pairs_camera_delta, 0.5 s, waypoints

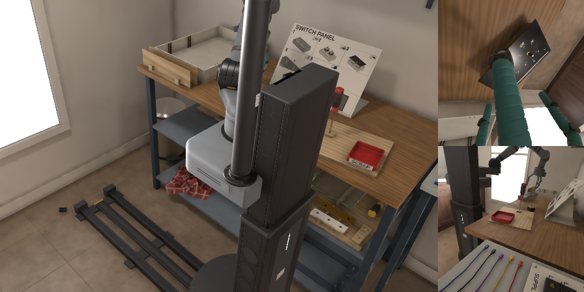R 101 -316 1684, -31 80 52, 26 60 -76, 128. Base. Camera 1745, 5 -80 -60

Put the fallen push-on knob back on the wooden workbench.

position x=-1 y=+23 z=+14 rotation rx=+8.8 ry=-0.9 rz=+3.2 | base forward=+0 left=+0 turn_left=+0.0
